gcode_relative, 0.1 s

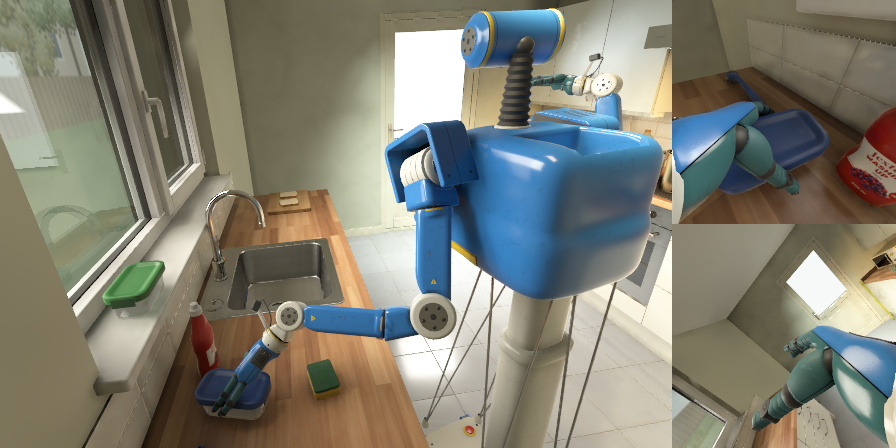R 407 -425 665, 55 84 1, 84 -55 0, 96, tips 15 -12 123, 21 106 124, 4 106 125. L 89 735 57, 47 49 -74, 81 -58 13, 96, tips 0 -6 125, 21 -130 107, 4 -130 108. Base. Camera -629 694 737, 87 -30 -39, -35 -94 -5

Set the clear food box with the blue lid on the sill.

T2 G91 G1 X0.0 Y0.0 Z0.0 A0.0 B0.0 C0.0 S85.3
T2 M100 (thumb) 2.5 -8.4 -0.5
